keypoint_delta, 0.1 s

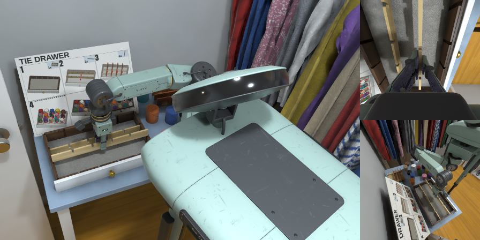R -162 981 797, 0 100 0, 44 0 -90, 5. Base. Camera 1056, 9 72 69, 99 -12 0

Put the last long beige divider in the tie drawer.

R500504499503500496499500505
